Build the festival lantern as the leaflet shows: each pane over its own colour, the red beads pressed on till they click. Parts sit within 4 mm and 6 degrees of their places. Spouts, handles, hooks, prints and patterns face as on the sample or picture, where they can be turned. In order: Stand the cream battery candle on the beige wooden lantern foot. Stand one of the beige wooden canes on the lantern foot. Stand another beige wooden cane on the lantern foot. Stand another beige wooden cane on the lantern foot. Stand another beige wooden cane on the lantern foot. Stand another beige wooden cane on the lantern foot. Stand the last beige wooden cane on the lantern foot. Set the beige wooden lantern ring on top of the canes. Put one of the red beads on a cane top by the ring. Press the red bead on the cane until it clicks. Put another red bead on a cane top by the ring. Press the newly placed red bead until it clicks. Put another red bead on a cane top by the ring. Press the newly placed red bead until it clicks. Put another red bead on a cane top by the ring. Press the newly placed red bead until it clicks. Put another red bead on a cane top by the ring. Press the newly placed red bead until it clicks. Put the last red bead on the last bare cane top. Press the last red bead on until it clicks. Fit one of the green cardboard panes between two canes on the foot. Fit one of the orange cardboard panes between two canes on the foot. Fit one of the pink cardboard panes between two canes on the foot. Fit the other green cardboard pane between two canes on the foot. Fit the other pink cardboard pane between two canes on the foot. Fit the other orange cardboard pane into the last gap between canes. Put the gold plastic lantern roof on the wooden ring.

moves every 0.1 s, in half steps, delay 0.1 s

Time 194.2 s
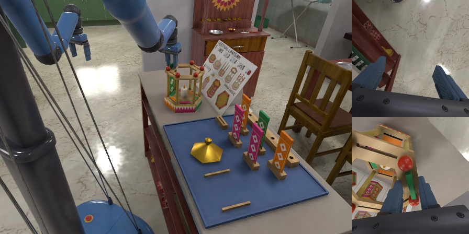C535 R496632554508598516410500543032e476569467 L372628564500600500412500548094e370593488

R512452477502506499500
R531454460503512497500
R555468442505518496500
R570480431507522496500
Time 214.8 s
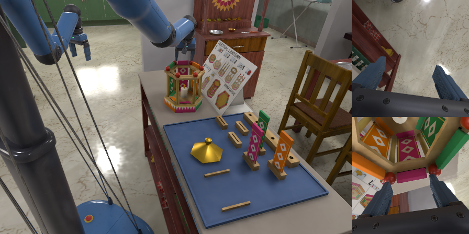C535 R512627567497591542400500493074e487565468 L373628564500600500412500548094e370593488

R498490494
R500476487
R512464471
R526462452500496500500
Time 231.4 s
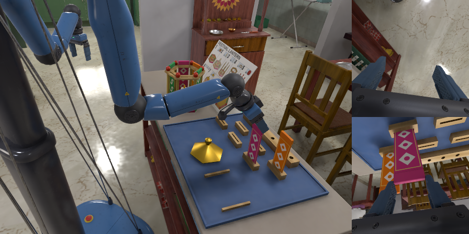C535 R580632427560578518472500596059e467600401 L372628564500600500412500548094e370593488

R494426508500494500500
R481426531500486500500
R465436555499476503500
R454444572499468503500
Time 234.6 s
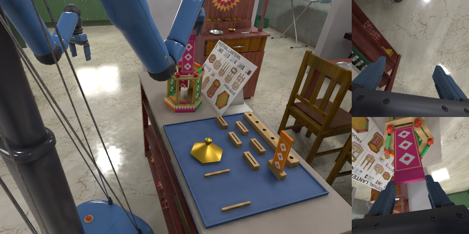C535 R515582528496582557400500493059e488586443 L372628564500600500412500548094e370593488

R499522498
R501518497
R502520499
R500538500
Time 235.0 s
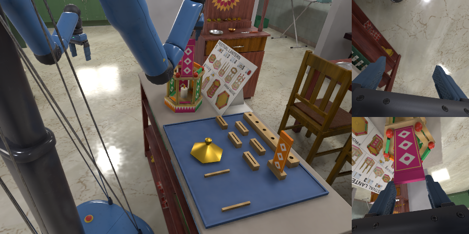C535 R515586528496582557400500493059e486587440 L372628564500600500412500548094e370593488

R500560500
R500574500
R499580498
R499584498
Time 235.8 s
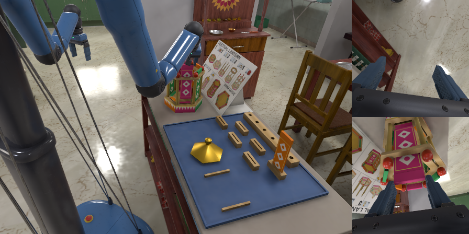C535 R515619528496582557400500493059e480594429 L372628564500600500412500548094e370593488

R500538500
R500518500
R499504498
hold
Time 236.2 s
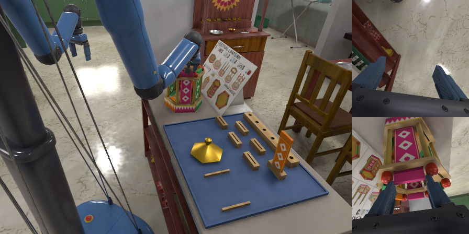C535 R515626528496582557400500493059e478595427 L372628564500600500412500548094e370593488

hold
R500500500500500500515
hold
hold
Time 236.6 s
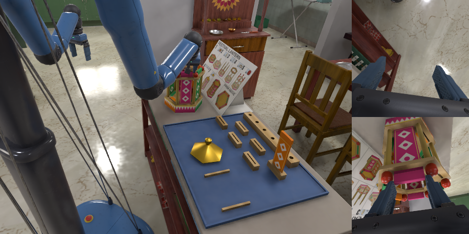C535 R515626528496582557400500493059e478595426 L372628564500600500412500548094e370593488

hold
hold
hold
R499500498
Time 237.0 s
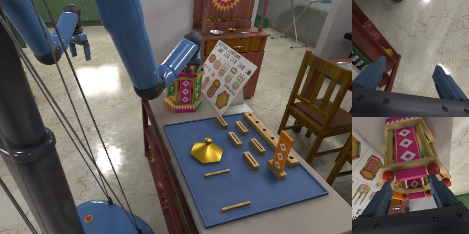C535 R515626528496582557400500493074e478595426 L372628564500600500412500548094e370593488

R499490492
R503478482500502500500
R514468464500506500500
R526468445502512499500
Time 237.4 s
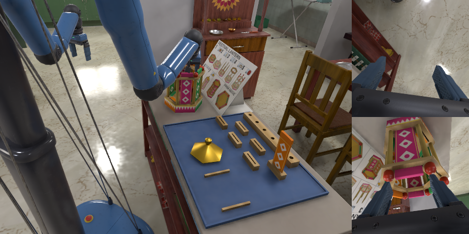C535 R516623525497582557400500494074e478595425 L372628564500600500412500548094e370593488

R544476429502520499500
R558486418502528499500
R563490415502530499500
R562492413502530499500
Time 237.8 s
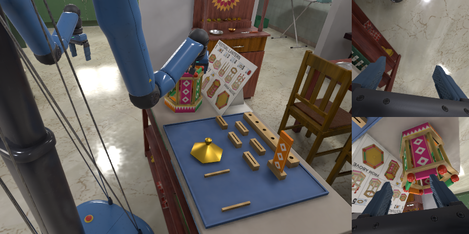C535 R526619509507581558401500511074e476598417 L372628564500600500412500548094e370593488

R562494413502530499500
R562494413502530499500
R564494412502530499500
R564498410500532500506
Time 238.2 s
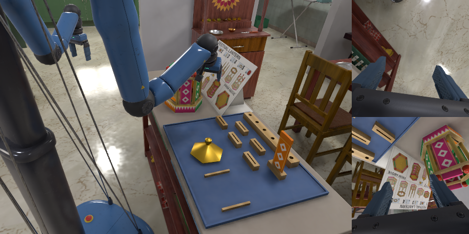C535 R540617489520580557406500533074e472599408 L372628564500600500412500548094e370593488

R564500410500532500500
R564500410500530500500
R564504410499530498500
R564506410499530498500
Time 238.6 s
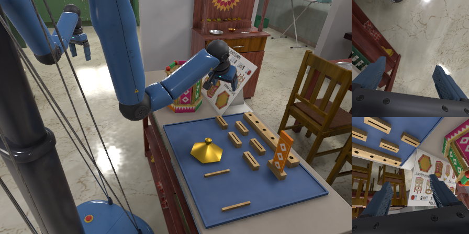C535 R554617469532580551416499554080e470600404 L372628564500600500412500548094e370593488

R564506410500530500500
R563506408500530500500
R563506408500530500500
R562506411498530501500
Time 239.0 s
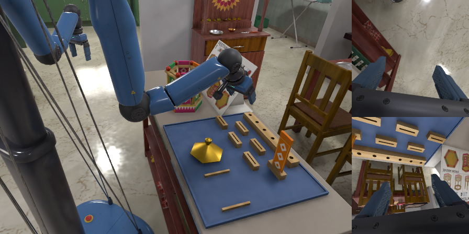C535 R568618449543579543430499572080e471600402 L372628564500600500412500548094e370593488

R562506411497530499500
R564510410499530498500
R567516413499532498500
R568522419499534498500
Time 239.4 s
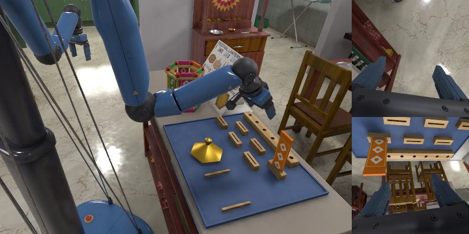C535 R582620429552579532448500586080e475599401 L372628564500600500412500548094e370593488

R567526428501532496500
R561528442501528496500
R546528466499518498500
R530522488499508498500
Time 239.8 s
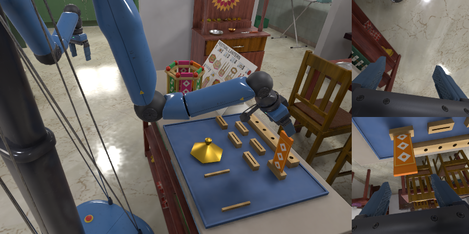C535 R596626415559578520469500595080e482598400 L372628564500600500412500548094e370593488

R513512500
R503502501500502500500
hold
hold
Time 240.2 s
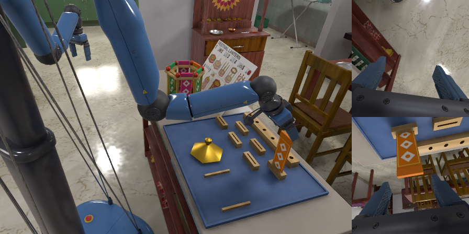C535 R598629414560578518471500596080e485598400 L372628564500600500412500548094e370593488

R509512503
R519522507
R521526508
R519526507
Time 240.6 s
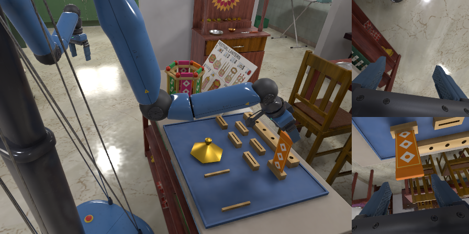C535 R601632415560578518471500596080e486597401 L372628564500600500412500548094e370593488

R509514503500502500500
R503502501
R498498501500500500500
R498498501500500500474
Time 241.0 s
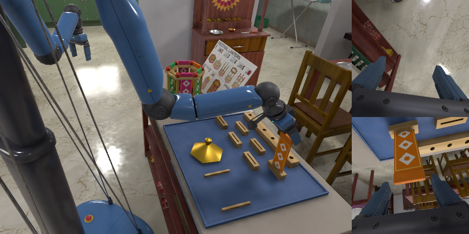C535 R603635416560578518472500596080e488597401 L373628564500600500412500548094e370593488

R500500500
hold
hold
hold
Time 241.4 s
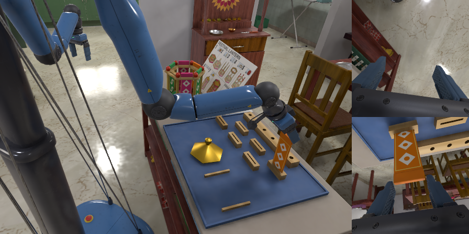C535 R603635416560578518472500596059e488597401 L372628564500600500412500548094e370593488

hold
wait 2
R500484500
R500466500
R497442503
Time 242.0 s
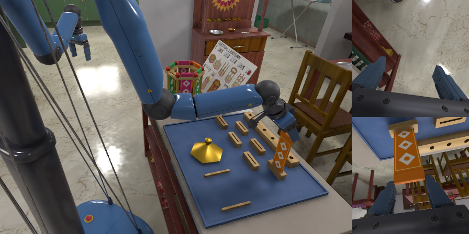C535 R603632416560578518472500596059e488597401 L372628564500600500412500548094e370593488

R490426509
R474428531500498500500
R456442554
R444454568499496498500
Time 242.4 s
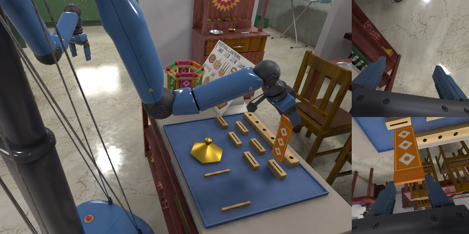C535 R599618421560578518471500596059e489596402 L373628564500600500412500548094e370593488

R439456577501496497500
R437458579
R437458579502496499500
R437460579
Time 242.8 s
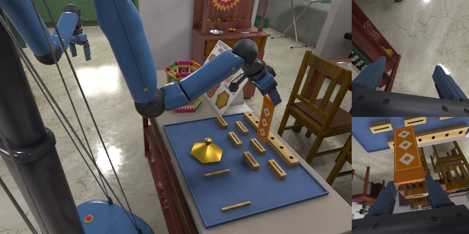C535 R585608438561577519469500595059e482598405 L372628564500600500412500548094e370593488

R437460579501496497500
R437460579501494497500
R435462580501494497500
R435464580501494497500
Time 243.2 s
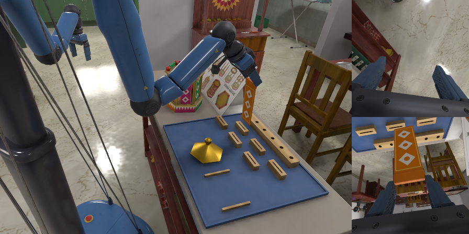C535 R573600453561576522467500594059e478599408 L372628564500600500412500548094e370593488

R435464580501494497500
R436464582503494497500
R436466582503494497500
R436468582503494497500
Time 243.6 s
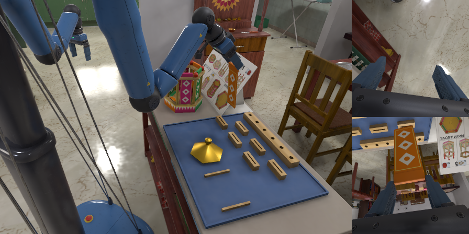C535 R557591473562574525462500593059e477598413 L372628564500600500412500548094e370593488

R434468582503492495500
R434468582503492495500
R433468580501492497500
R434468582501492497500
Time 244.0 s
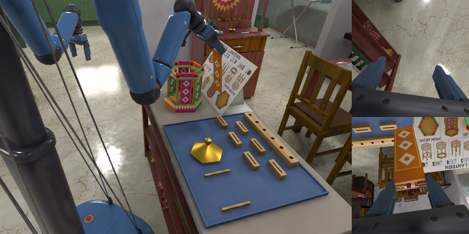C535 R542584491564571530458500591059e476597421 L372628564500600500412500548094e370593488

R434468582503492495500
R433470580503492497500
R431472579502492499500
R429478580497492503500
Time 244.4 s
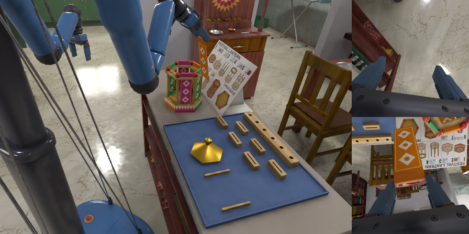C535 R527577509563569534453500588059e474593433 L372628564500600500412500548094e370593488

R425484579494492508500
R421490576492490513500
R420496572491490518500
R428504563491492518500
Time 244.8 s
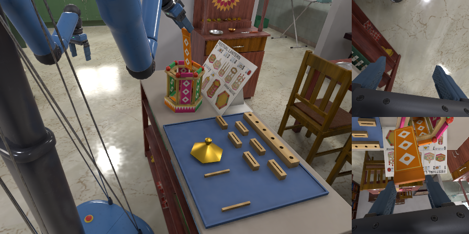C535 R510574526556575534447501585059e470587447 L372628564500600500412500548094e370593488

R441514551492492515500
R466524530495494510500
R489528510
R498520501
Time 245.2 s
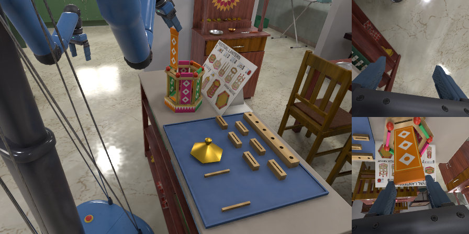C535 R500578536548582532444500583059e467581455 L372628564500600500412500548094e370593488

hold
hold
hold
R497512499
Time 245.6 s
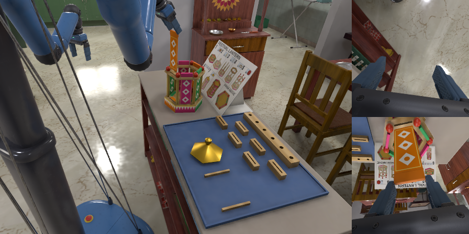C535 R499580536547582533443500582059e467582454 L373628564500600500412500548094e370593488

R497524499500502500500
R499524498
R499518498
R499518498
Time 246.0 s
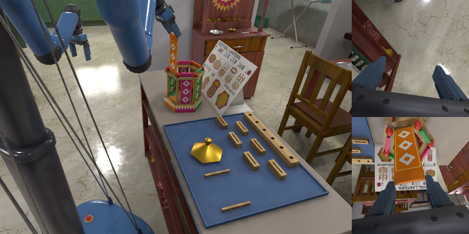C535 R499584536548582532444500583059e467583452 L372628564500600500412500548094e370593488

R500522500
R500538500
R500558500
R500574500
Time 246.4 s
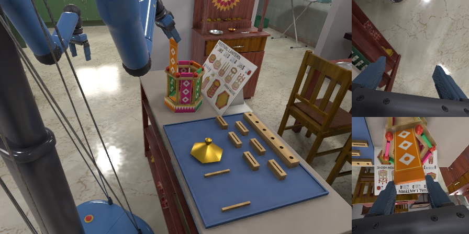C535 R499592536548582532444500583059e466585450 L372628564500600500412500548094e370593488

R499582498
R499584498
R500584500
R500582500
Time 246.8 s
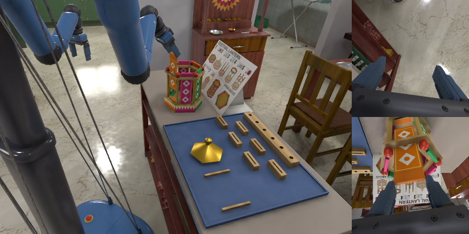C535 R499610536548582532444500583059e466589443 L372628564500600500412500548094e370593488

R499578498
R497560499
R498538501
R500518500
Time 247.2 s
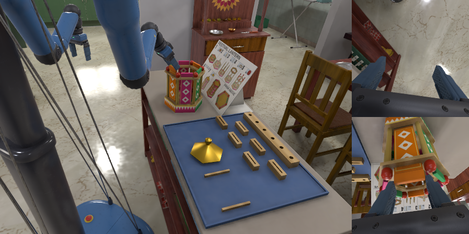C535 R499625536548582532444500583059e465592438 L372628564500600500412500548094e370593488

hold
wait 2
R500500500500500500515
hold
hold
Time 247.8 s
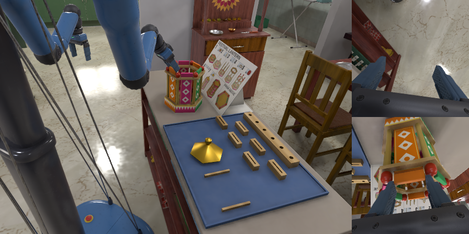C535 R499626536548582533444500583059e465592438 L372628564500600500412500548094e370593488

hold
hold
hold
R499498498
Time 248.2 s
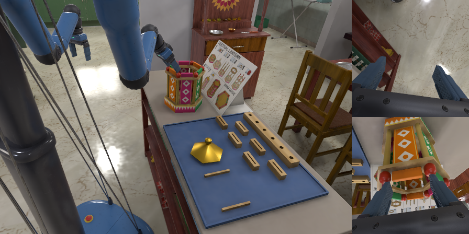C535 R499626536548582533444500583074e465592438 L372628564500600500412500548094e370593488

R494490496
R488478489
R489470472497498503500
R493472452492498509500
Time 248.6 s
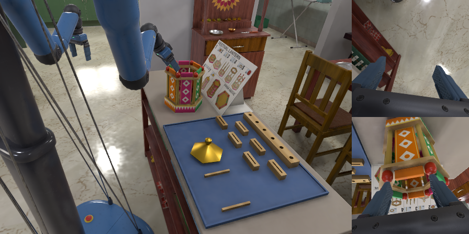C535 R498624534547582532444500583074e465592437 L373628564500600500412500548094e370593488

R508486428490496514500
R524502410487494519478
R536516404487496517500
R543524404490496514500
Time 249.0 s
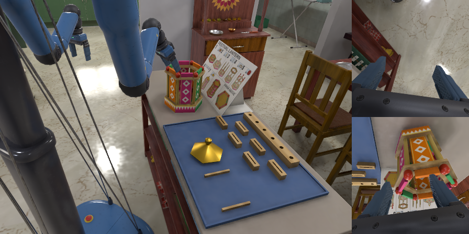C535 R498621522540587529442500581074e467595429 L372628564500600500412500548094e370593488

R545528406490496514500
R544528408489498512500
R541528407489498512500
R541528407489498512500
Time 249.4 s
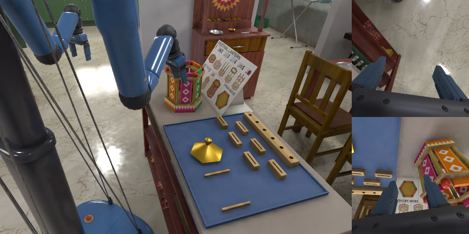C535 R509627499528594522439500579052e468599415 L373628564500600500412500548094e370593488

R544528408489498512500
R544532408489498512500
R543536411489498512500
R543538413491498511500
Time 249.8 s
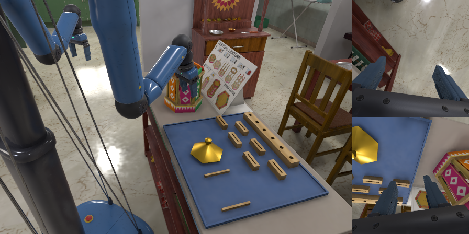C535 R518633479518597515437500578052e467600406 L372628564500600500412500548094e370593488

R541542413490498509500
R539544414489498510500
R540548416489498510500
R541550418489498512500
